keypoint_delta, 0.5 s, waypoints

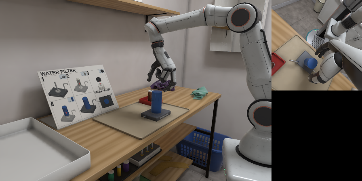R 126 226 1043, -33 92 20, 79 38 -48, 90, tips 21 10 177, 34 122 178, 9 121 177, -14 57 94, -30 55 85. Base. Camera 1240, 0 25 97, 100 -2 0

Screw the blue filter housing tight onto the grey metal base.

R499455500497498503504501499t500500500i500500500m500500500r500500499l500500500 B500500500
